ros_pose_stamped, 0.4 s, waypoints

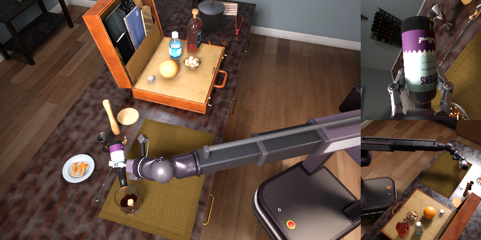R 965 -343 138, 57 -70 -43, -67 -9 -74, 45. Camera 960 118 895, -28 -55 -79, -89 47 -1
pose: {position: {x: 0.9646, y: -0.3434, z: 0.1380}, orientation: {x: -0.514, y: 0.673, z: -0.531, w: 0.019}}
gripper: {position: 0.0449}

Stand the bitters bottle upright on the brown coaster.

pose: {position: {x: 0.9549, y: -0.3524, z: 0.1150}, orientation: {x: -0.375, y: 0.800, z: -0.398, w: 0.247}}
gripper: {position: 0.0351}
